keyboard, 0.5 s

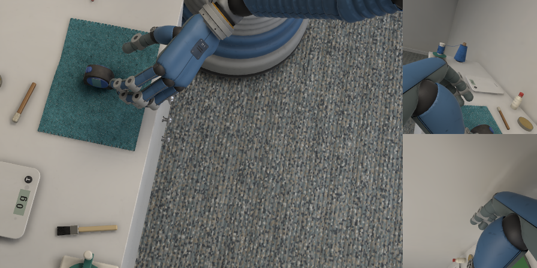R -236 1288 1083, -15 -10 -98, -91 40 10, 154, tips 26 -17 196, 37 167 199, 7 168 200, -22 168 194. L -74 1383 636, -80 60 6, 17 14 97, 82, tips 27 -21 198, 37 -128 199, 7 -129 199, -22 -129 194. Camera 1509, 7 94 32, 100 -7 0

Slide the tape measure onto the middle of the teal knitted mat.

L> d31 r45 s5
